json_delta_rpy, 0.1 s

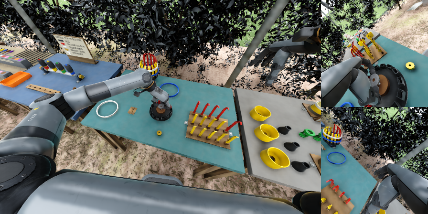R 511 -327 380, 0 0 -100, 100 0 0, 96, tips 17 -13 122, 29 106 123, 6 107 125, -18 107 121. L 522 47 98, 0 -3 -100, 18 98 -3, 18, tips 17 -22 108, 26 -69 109, 6 -44 70, -13 -41 62. Base. Camera 124 8 617, 61 7 -79, 11 -99 0

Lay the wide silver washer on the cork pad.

{"left": {"position": {"x": 0.1, "y": -0.3, "z": -1.2}, "grip": 0.17}}
